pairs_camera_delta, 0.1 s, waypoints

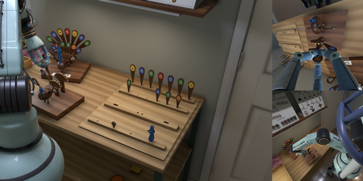R -459 -127 1453, 35 88 32, -33 -20 92, 0, tips 0 -6 145, 6 2 146, -9 6 146. Base. Camera 919, 3 -83 -56

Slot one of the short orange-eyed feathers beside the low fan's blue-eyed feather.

position x=+1 y=+6 z=+2 rotation rx=+0.1 ry=-0.2 rz=+0.2 grip=+24 thumb thumb_x=+0 thumb_y=+20 thumb_z=-14 index index_x=-27 index_y=-14 index_z=-23 middle middle_x=+29 middle_y=-17 middle_z=-23 | base forward=+0 left=+0 turn_left=+0.0
